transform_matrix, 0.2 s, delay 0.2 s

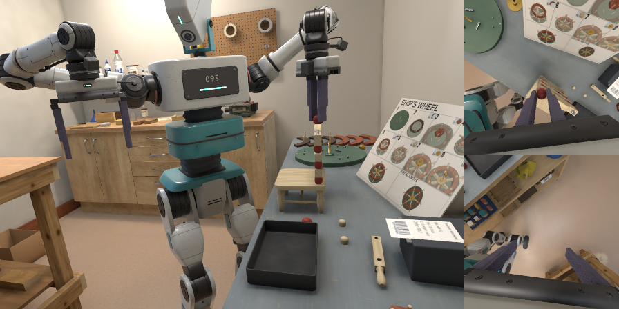R 284 -389 246, 0 0 -100, 0 -100 0, 128. L 429 194 249, 0 0 -100, 100 -4 0, 26. Base. Camera 1086 -444 392, -86 45 -25, 48 87 -9
right matrix: 1.000 0.001 0.001 0.284 0.001 -1.000 -0.001 -0.389 0.001 0.001 -1.000 0.246; gripper: 0.128
left matrix: 0.038 0.999 -0.002 0.429 0.999 -0.038 -0.001 0.194 -0.001 -0.002 -1.000 0.249; gripper: 0.026
base: 0.000 0.000 0.000

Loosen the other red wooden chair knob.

right matrix: 1.000 0.001 0.001 0.284 0.001 -1.000 0.000 -0.389 0.001 0.000 -1.000 0.246
left matrix: -0.247 0.969 -0.001 0.429 0.969 0.247 -0.002 0.193 -0.001 -0.002 -1.000 0.249; gripper: 0.036
